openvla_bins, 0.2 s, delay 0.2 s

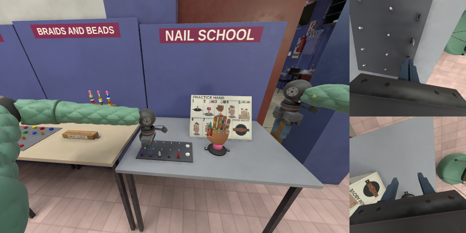R 514 78 617, 0 90 44, -11 44 -89, 53. L -135 193 694, 0 90 43, -9 43 -90, 1. Camera 521, 0 -90 -44

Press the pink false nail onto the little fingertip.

128 128 128 128 128 128 122 129 120 124 128 128 128 0
